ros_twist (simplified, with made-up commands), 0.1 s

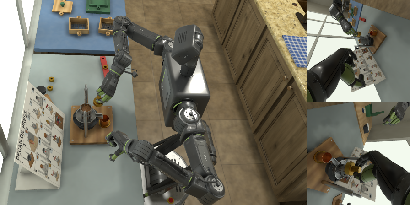R 410 -22 214, 63 -1 -78, 0 100 -1, 17, tips 17 32 124, 24 64 125, 7 63 125, -10 42 56, -22 42 51. L 374 317 292, 63 -1 -78, 0 100 -1, 33, tips 15 -14 109, 16 -81 110, 6 -43 74, -10 -40 66, -21 -39 60. Base. Camera 441 1003 1447, -18 -62 -77, -98 11 15

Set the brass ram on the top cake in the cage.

right_twist: {linear: {x: 0.198, y: 0.025, z: 0.002}, angular: {x: 0.00, y: 0.00, z: 0.00}}
right_gripper: {position: 0.002}
right_thumb: {thumb_x: 0.000, thumb_y: 0.000, thumb_z: 0.000}
right_index: {index_x: 0.000, index_y: 0.000, index_z: 0.000}
right_middle: {middle_x: 0.000, middle_y: 0.000, middle_z: 0.000}
right_ring: {ring_x: 0.000, ring_y: 0.000, ring_z: 0.000}
right_little: {little_x: 0.000, little_y: 0.000, little_z: 0.000}
left_twist: {linear: {x: 0.000, y: 0.000, z: 0.000}, angular: {x: 0.00, y: 0.00, z: 0.00}}
left_gripper: {position: 0.033}
left_thumb: {thumb_x: 0.000, thumb_y: 0.000, thumb_z: 0.000}
left_index: {index_x: 0.000, index_y: 0.000, index_z: 0.000}
left_middle: {middle_x: 0.000, middle_y: 0.000, middle_z: 0.000}
left_ring: {ring_x: 0.000, ring_y: 0.000, ring_z: 0.000}
left_little: {little_x: 0.000, little_y: 0.000, little_z: 0.000}
cmd_vel: {linear: {x: 0.000, y: 0.000}, angular: {z: 0.00}}
